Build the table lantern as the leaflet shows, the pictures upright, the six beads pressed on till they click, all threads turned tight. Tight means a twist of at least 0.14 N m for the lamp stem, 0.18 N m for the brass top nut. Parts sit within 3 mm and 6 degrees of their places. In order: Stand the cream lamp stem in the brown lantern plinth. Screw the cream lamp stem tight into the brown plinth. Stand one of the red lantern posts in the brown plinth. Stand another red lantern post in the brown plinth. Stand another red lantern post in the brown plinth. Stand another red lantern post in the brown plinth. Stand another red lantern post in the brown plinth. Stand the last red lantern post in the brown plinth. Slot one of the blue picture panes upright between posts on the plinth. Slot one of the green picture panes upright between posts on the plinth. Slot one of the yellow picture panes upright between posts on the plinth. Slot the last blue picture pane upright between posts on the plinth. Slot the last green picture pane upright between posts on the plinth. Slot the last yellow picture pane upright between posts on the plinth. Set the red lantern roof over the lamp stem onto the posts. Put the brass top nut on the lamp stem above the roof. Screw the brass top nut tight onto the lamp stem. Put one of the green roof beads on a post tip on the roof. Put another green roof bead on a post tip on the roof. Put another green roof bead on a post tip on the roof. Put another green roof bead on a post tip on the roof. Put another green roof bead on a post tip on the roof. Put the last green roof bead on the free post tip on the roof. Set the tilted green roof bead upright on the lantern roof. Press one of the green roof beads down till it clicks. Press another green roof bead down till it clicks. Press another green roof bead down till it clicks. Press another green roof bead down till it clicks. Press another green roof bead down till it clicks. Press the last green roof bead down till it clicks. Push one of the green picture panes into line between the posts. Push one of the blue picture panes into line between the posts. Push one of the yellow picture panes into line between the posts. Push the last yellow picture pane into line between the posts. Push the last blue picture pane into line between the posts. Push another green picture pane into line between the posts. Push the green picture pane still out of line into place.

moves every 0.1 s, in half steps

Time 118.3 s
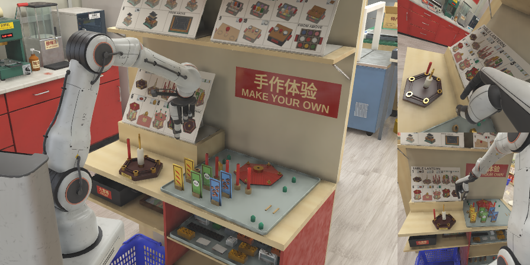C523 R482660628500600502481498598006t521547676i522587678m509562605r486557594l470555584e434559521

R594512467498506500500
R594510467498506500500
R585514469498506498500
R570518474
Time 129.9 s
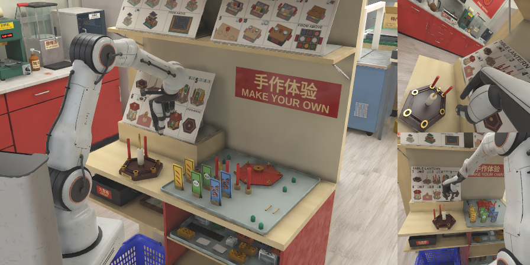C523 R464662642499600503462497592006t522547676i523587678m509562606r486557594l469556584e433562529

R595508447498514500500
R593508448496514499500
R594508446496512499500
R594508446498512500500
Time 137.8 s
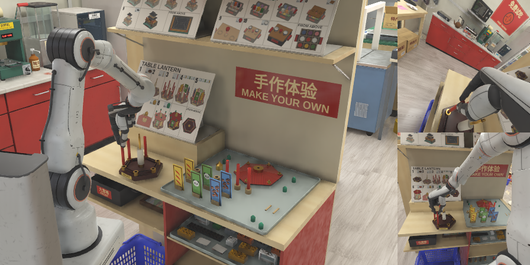C523 R425670629497600505439495579000t522552676i523579678m509563589r485560580l469559573e421556519

hold
hold
R502500498
hold
hold
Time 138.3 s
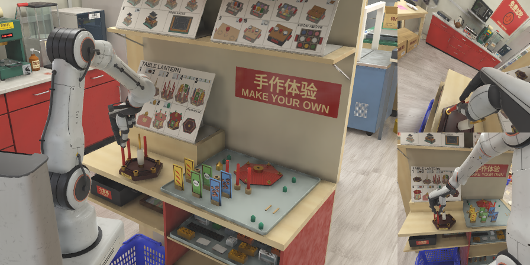C523 R425670628497600505439495579000t522552676i523579678m509563589r485560580l469559573e421556519

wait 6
R500500498
R501504496
R501508494
R501508496
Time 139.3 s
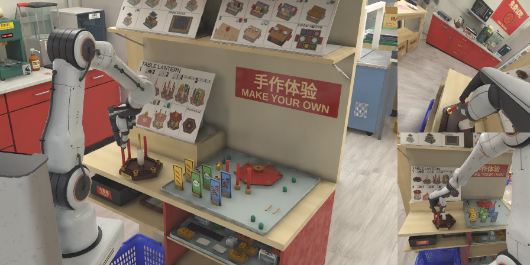C523 R426672628497600505439495579000t522552676i523579678m509563589r485560580l469559573e421556519

R500508498t502509497m500501500r500501499
R500508498
R500508498
R500508498
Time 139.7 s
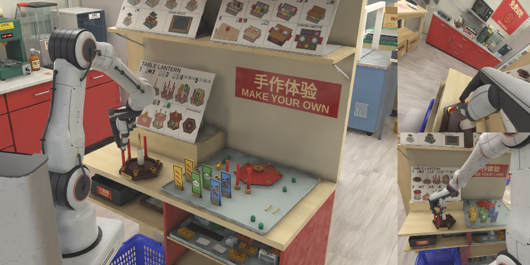C523 R426674628497600505439495579000t522553676i523579678m509564589r486561579l469559573e422557520

R500508498
R500508498
R500506498
hold
R500498498
hold
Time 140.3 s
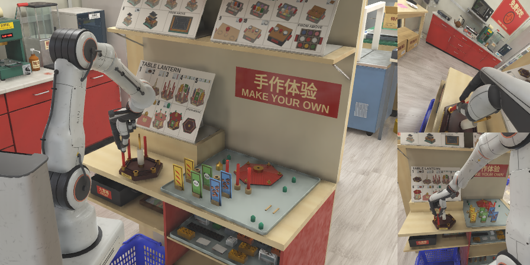C523 R426675628497600505439495579000t522552676i523579678m509564589r486561579l469559573e422557521

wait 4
Rt501506498i501495498
Rt500501500i500499500
Rt500499500i500501500
Rt500499500i500501500
Rt500498500i500502500
Rt500498500i499503500
Rt500495500i499506500m500500503r500499502l500499502
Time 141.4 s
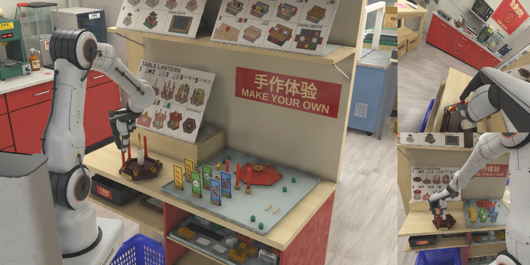C523 R426675628497600505439495579003t522549676i522582678m509564590r486561580l469559573e422557521

Rt500497500m500498509r501496505l500500504
Rm500499506r500498508l501497507
Ri500501500m500497507r500499505l501499504
Rm500498506r500500503l501497505
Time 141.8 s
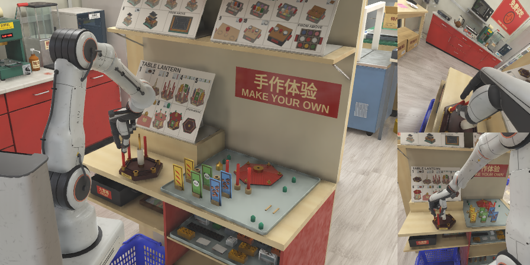C523 R426675628497600505439495579006t522547676i522587678m509561599r486558587l469557579e422557521

Rr500500503l501498504
Rm499500503r500500503l501498504
Rm499501503r500500503l500500502
Rr500500503l500501502
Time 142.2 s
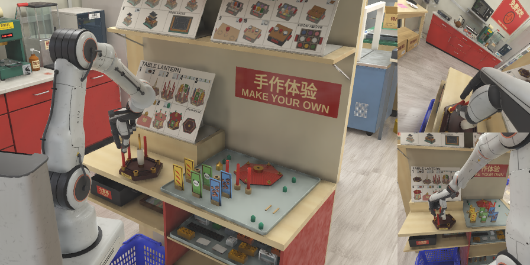C523 R426675628497600505439495579006t522547676i522587678m509561604r486557591l470555584e422557521

R501494496m500501502r500500503
R501476496t499500500
R505456497i500499500
R519438495500502500500
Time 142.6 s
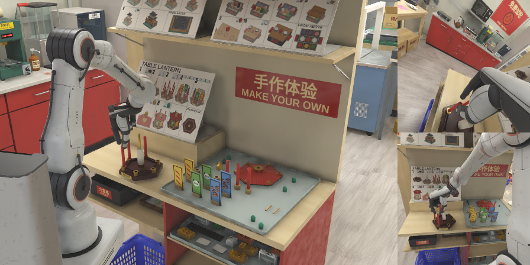C523 R426669628497600505439495579006t521547676i522587678m509561605r486557594l470556585e421556518

R541436489498506500500
R570458483498510500500
R592484479498514502500
R600502476498514502500
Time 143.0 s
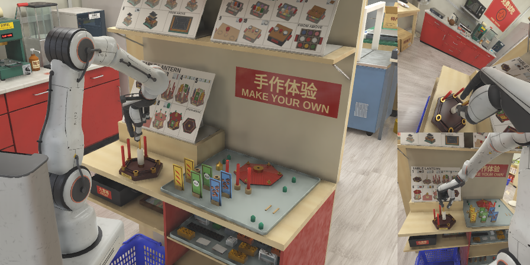C523 R443661624497600504446495584006t521547676i522586678m509562605r486557594l470556585e422555514

R604506475498514500500
R600508476496514497500
R600508476496516497500
R602508474498516498500
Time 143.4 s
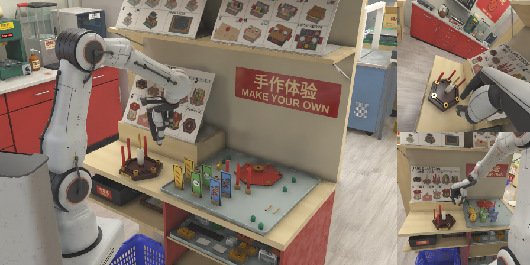C523 R465663619498600503456496590006t521547676i522586678m509562605r486557594l470556585e428556516

R602508474498514498500
R600508476498514498500
R602508476498516498500
R600506476498516498500
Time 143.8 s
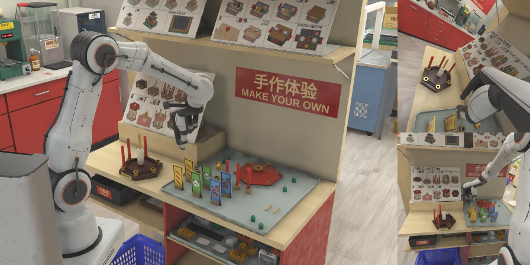C523 R488665614498600503467497594006t521547676i522586678m509562605r486557594l470556585e436559518

R600506476496514497500
R600506476496514497500
R600508476499516496500
R600508476499516496500
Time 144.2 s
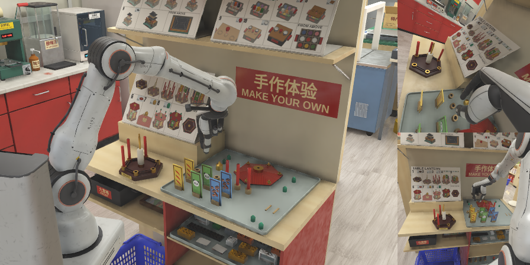C523 R510667609499600501478499598006t521547676i522586678m509562605r486557594l470556585e446563520

R594506477498514498500
R583504481498512498500
R564506484500510498500
R536508491501506496500
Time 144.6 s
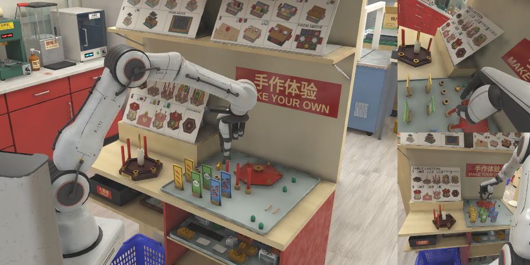C523 R527668605499600501486499599006t521547676i522586678m509562605r486557594l470556585e455568521

R513510496
R502506498
R500502498
hold
R498498500
hold
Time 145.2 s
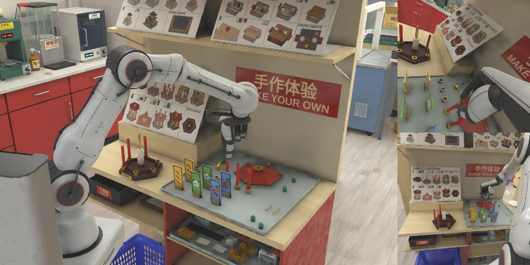C523 R529670605500600501487500599006t521547676i522586678m509562605r486557594l470556585e456569522

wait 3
R496498499
R494498499
hold
hold
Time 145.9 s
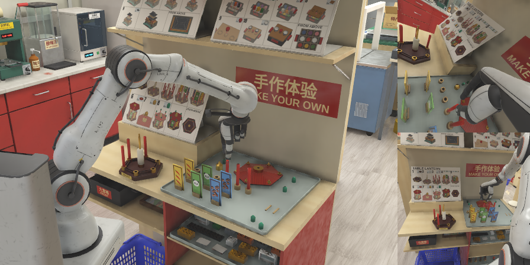C523 R528670605500600501487499599006t521547676i522586678m509562605r486557594l470556585e456569522

R498516498
R498534498
R498542498
R498534498
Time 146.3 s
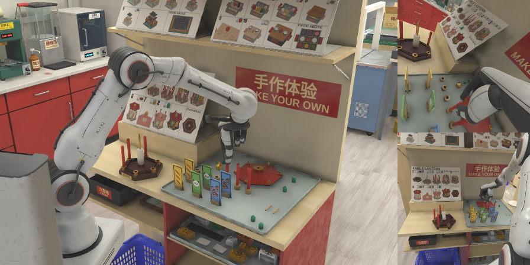C523 R528676605500600500486500599006t521547676i522586678m509562605r486557594l470556585e458570523

R498520498
hold
hold
Rt500502500i500496500
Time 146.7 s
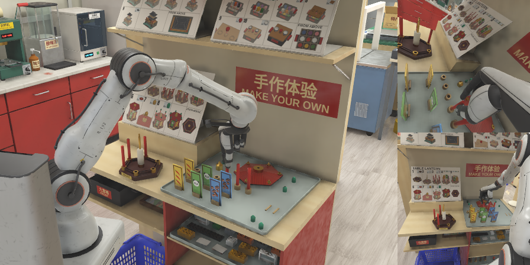C523 R528679605500600501486500599006t521547676i522586678m509562605r486557594l470556585e459571523

Rt500504500i500494500
Rt500504500i500494500
Rt500504500i501494500
Rt500499500
